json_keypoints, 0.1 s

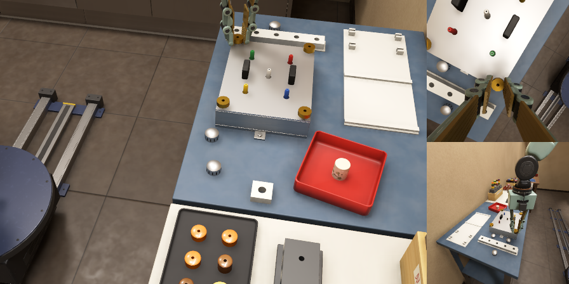R 816 176 80, 0 0 -100, -93 -36 0, 25. Camera 916 -806 782, -10 66 -74, 99 17 1
{"arm": {"points": [816.5, 176.3, 200.0, 837.2, 184.1, 80.0, 795.6, 167.9, 80.1]}}

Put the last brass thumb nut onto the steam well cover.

{"arm": {"points": [815.5, 176.2, 199.1, 826.4, 176.1, 79.1, 806.4, 175.8, 79.0]}}
